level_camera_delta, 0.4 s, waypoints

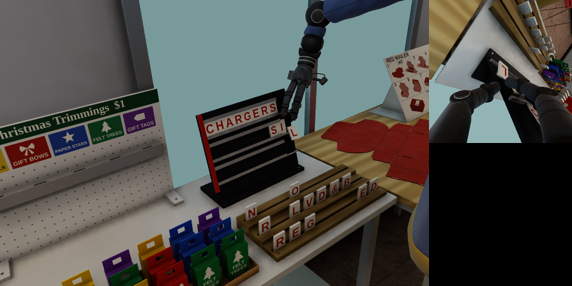R 233 452 1116, -35 84 -40, -30 -51 -81, 30, tips 0 -12 178, 15 18 175, -15 62 178. Camera 627, -4 43 90, 100 9 0

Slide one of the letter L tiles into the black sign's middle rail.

R501499500500500500501t500499500i500501502
